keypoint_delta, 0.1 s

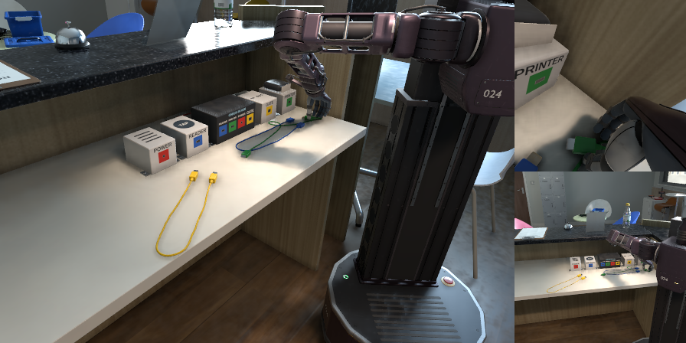R 214 486 1228, -9 99 6, 62 0 78, 27, tips 13 20 104, 18 59 105, 3 59 105, -11 59 102, -23 61 92. Base. Camera 1257, 2 51 86, 100 -4 0

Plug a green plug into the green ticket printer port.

R500503500496499497502499504t500500500i500500500m500500500r500500500l500499500 B500500500
